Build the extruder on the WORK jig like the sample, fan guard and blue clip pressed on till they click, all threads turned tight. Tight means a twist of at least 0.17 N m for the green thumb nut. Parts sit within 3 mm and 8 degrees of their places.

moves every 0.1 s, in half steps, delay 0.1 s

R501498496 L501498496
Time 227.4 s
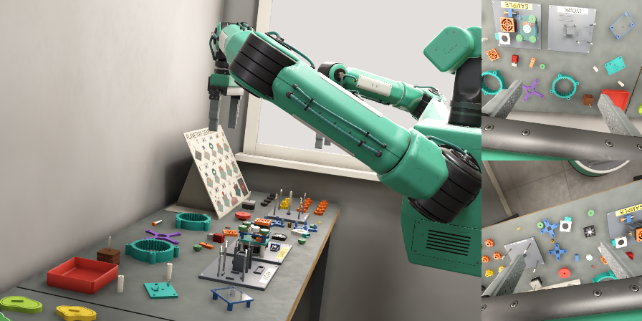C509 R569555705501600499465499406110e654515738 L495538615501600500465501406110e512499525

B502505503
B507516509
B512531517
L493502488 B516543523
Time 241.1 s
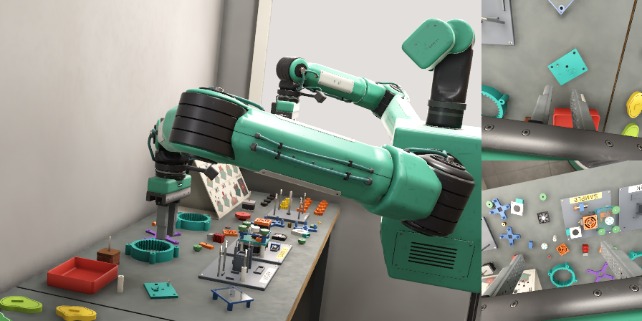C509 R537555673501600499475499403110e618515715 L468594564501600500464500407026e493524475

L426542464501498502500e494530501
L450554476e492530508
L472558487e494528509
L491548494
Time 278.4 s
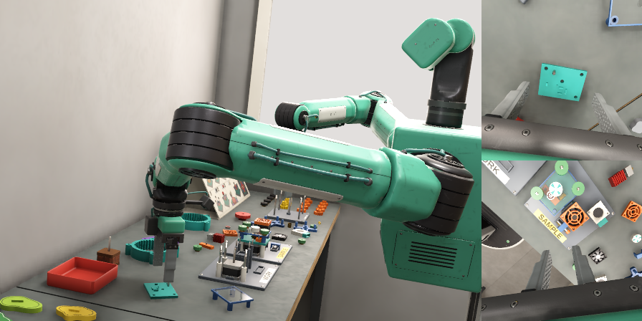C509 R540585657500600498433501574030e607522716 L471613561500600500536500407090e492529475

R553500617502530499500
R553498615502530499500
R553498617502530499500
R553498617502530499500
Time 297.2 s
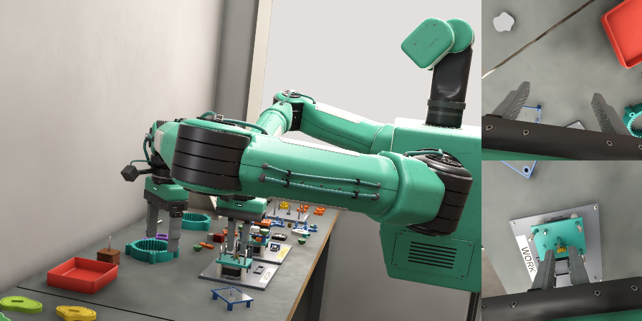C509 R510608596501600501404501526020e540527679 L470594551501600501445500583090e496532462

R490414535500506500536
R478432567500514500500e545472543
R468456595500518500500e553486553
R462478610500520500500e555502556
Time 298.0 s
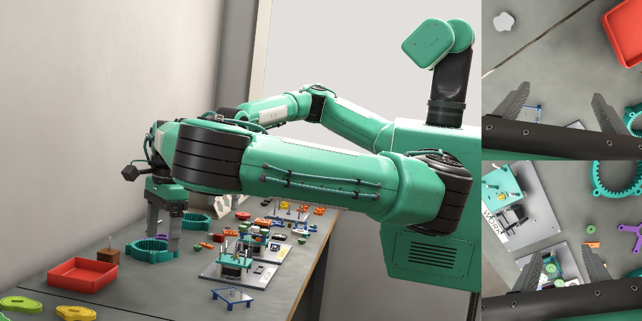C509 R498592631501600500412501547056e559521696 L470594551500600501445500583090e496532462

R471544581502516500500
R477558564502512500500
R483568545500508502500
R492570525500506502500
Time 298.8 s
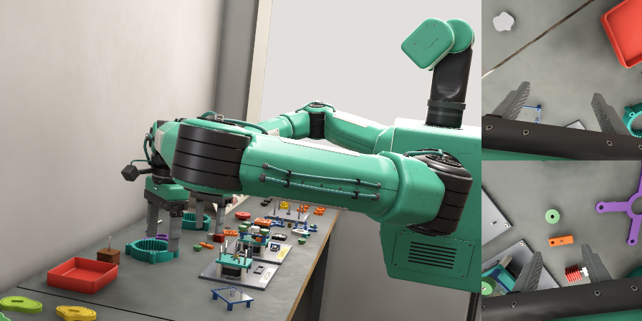C509 R491615650501600500418501558056e563534702 L470594551500600501445500583090e496532462

hold
hold
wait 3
R500496498
hold
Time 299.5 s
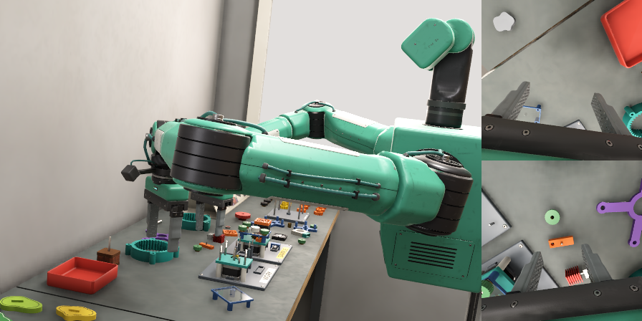C509 R491615650501600500418501558056e563533702 L470594551500600501445500583090e496532462

hold
hold
R502518499
R502538499
R502548499
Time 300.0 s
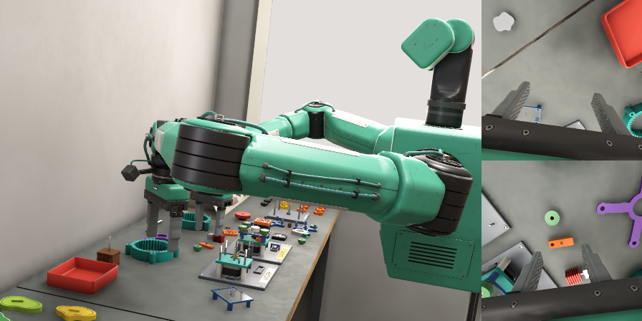C509 R491616650501600500418501558056e563534702 L470594551500600501445500583090e496532462

R500542498
R502524499
hold
hold
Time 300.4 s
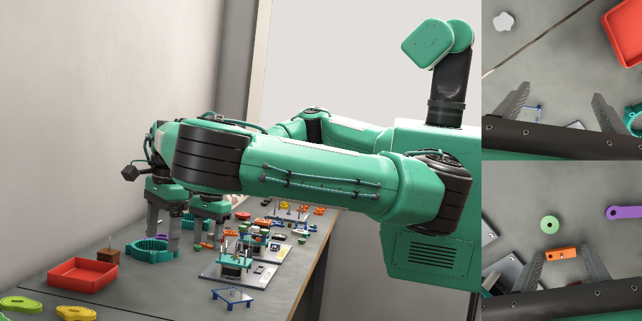C509 R491625650501600500418501558056e561538701 L470594551501600501445500583090e496532462

R500496500500500500482
hold
hold
R502498499
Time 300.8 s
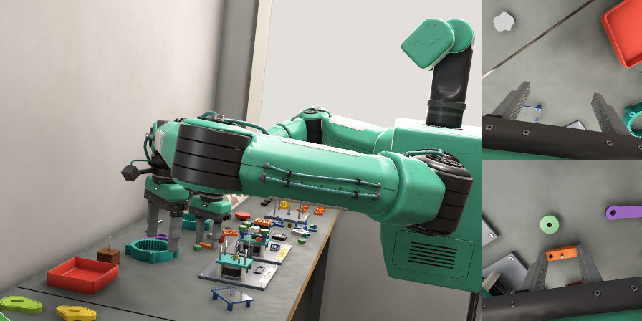C509 R491625650501600500418501558041e561538701 L470594551500600501445500583090e496532462

hold
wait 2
R502470499
R503440497500502500500
R507414487500508500500
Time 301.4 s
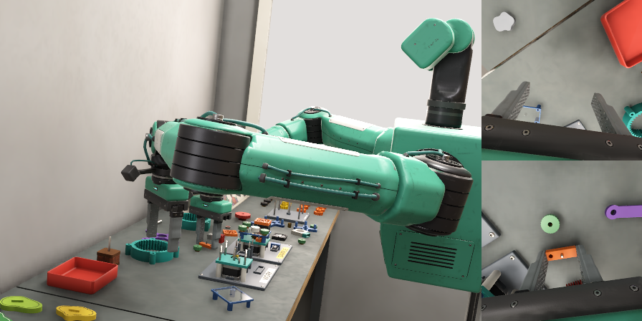C509 R491623650501600500418501558041e562537701 L470594551501600501445500583090e496532462

R515406473500516500500e501454494
R522408450500528500500
R531418427500542500500
R538440406500554498500
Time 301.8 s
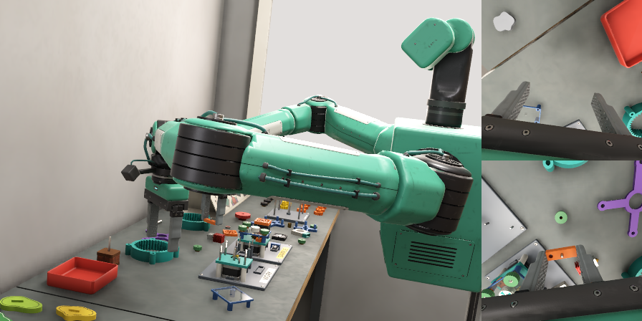C509 R493604644500600500426500567041e563528701 L470594551500600501445500583090e496532462

R543458395500562498500
R545474385500566500500e454468452
R548486382500570500500e448468443
R549494378500572500500e443472435
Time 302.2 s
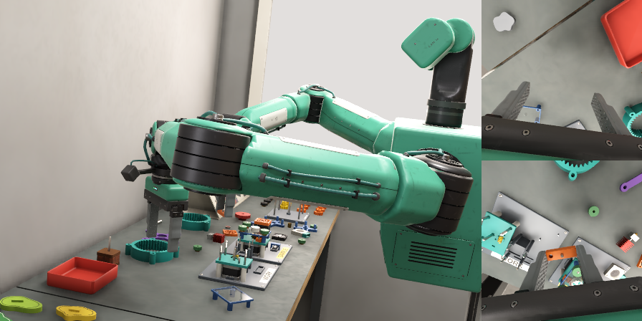C509 R501595622500600500461500592041e556520694 L470594551501600501445500583090e496532462

R548502382500570500500e443474429
R542514399498562500500e448484432
R535524420498550500500
R522530450498532500500
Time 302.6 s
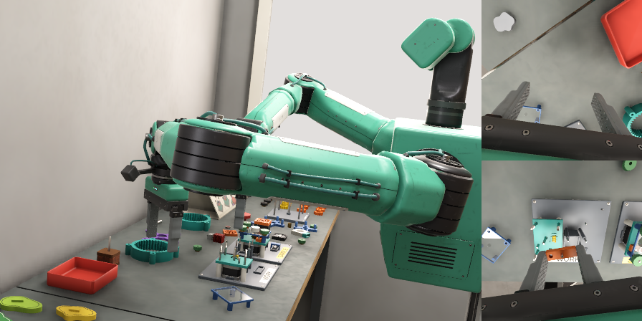C509 R511595597500600500510500599041e545514679 L470594551501600501445500583090e496532462

R512532476500516500500
R504526493
R502516500
R501510502
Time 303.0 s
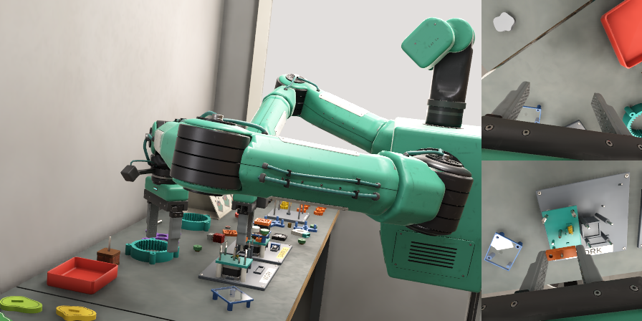C509 R513602590501600500525500597041e539516673 L470594551501600501445500583090e496532462

R502506500
R502502500
R502500500
hold
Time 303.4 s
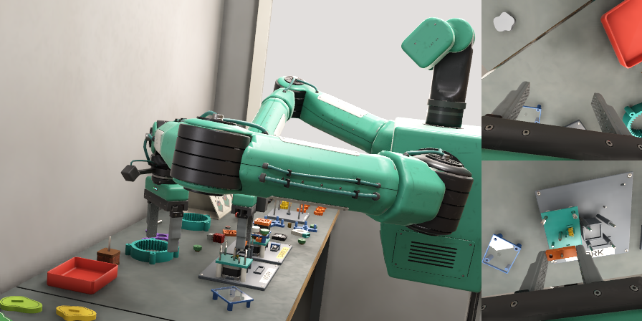C509 R513603590501600500525500597041e539517673 L470594551500600501445500583090e496532462

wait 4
R503498503
hold
hold
hold
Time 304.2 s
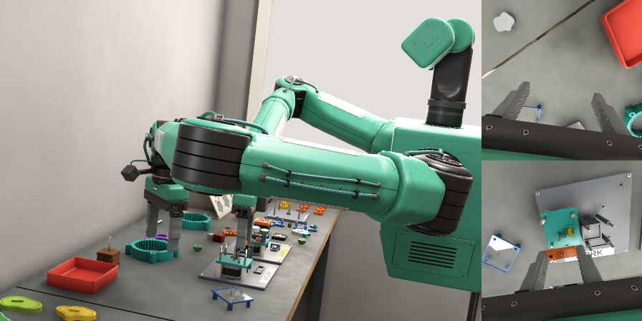C509 R513603590501600500525500597041e539517673 L470594551500600501445500583090e496532462

R502500499
R502502499
R502504499
R502508500
R502510500
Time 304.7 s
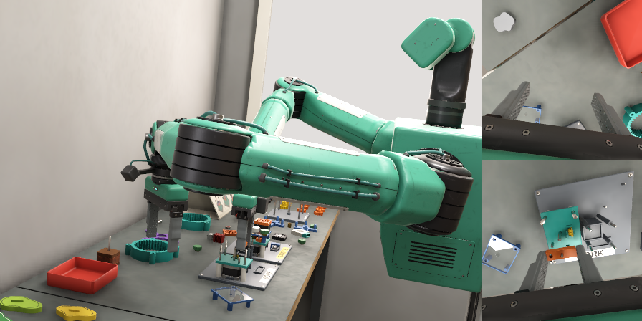C509 R513604590501600500525500597041e539518673 L470594551501600501445500583090e496532462

R502510500
R502510500
R502510500
R502510500
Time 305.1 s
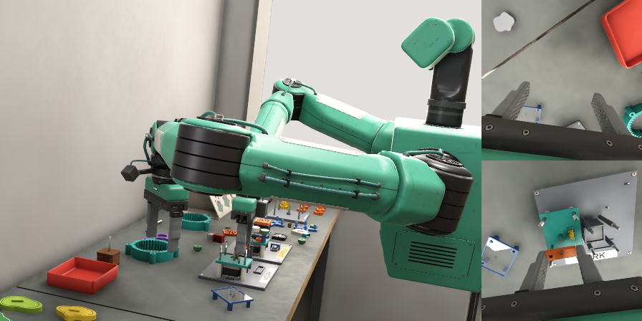C509 R513607590501600500525500597041e538519673 L470594551500600501445500583090e496532462

R502510500
R502510500
R502510500
R502510500
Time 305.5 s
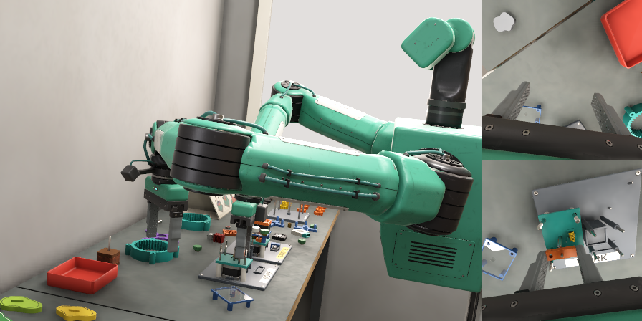C509 R513609590501600500525500597041e538521673 L470594551500600501445500583090e496532462

R502510500
R502510500
R502510500
R502508500
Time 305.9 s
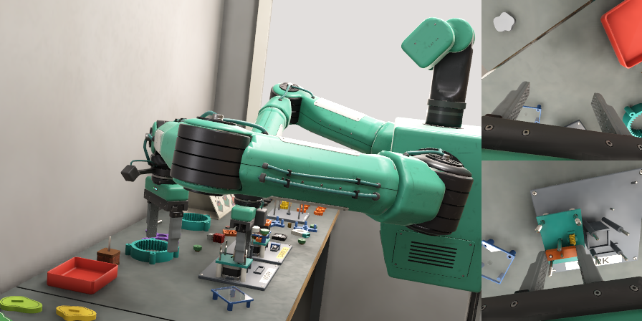C509 R513612590501600500525500597041e537522672 L470594551500600501445500583090e496532462

hold
hold
hold
R502498500500500500510
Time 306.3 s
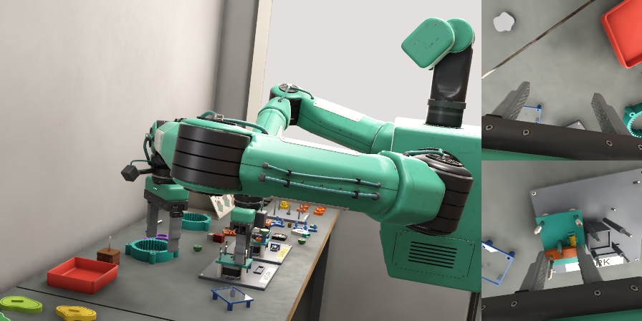C509 R513613590501600500525500597041e537523672 L470594551500600501445500583090e496532462

R502498500500500500504
hold
hold
R502496500
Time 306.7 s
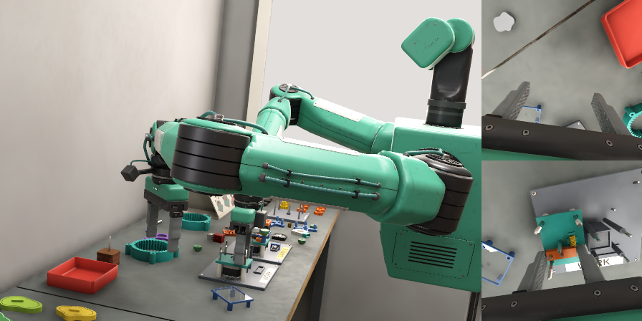C509 R513613590501600500525500597045e537523672 L470594551501600501445500583090e496532462

R502476500
R502448500
R504420501e520456511
R503404505500500500484e526448512
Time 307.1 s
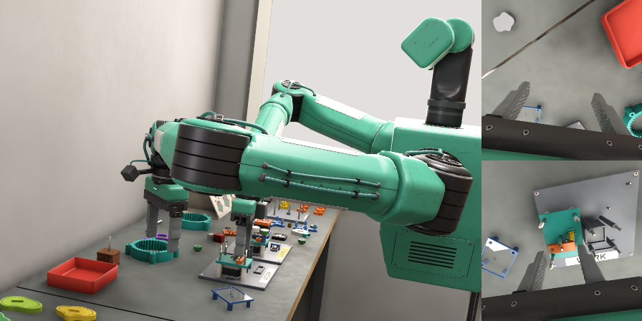C509 R513606590501600500525500597045e538520673 L470594551501600501445500583090e496532462

R502402519e534452522
R499408541e544462539
R497424573500498500500e558478559
R496446598e569494574
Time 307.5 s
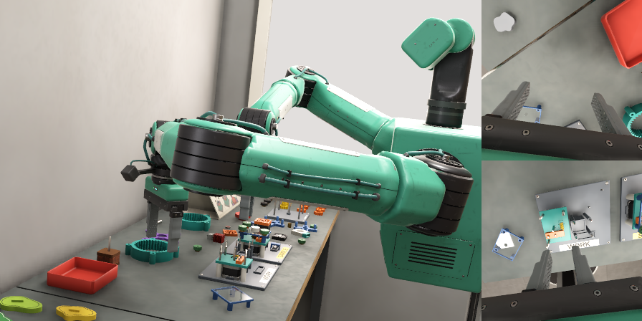C509 R513585596500600500525500597029e546510678 L470594551501600501445500583090e496532462

R494466614500498500500e573508576
R493480619500498500500e575518575
R491490625e576526571
R491496627502498500500e574530562
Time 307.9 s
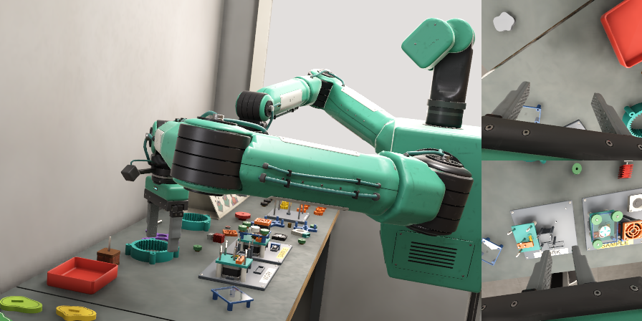C509 R512579621500600499524501597029e562510694 L470594551500600501445500583090e496532462

R491498627e573530556
R493500628500498500500e571530547
R493500626500496500500e565528540
R491500627e558526532
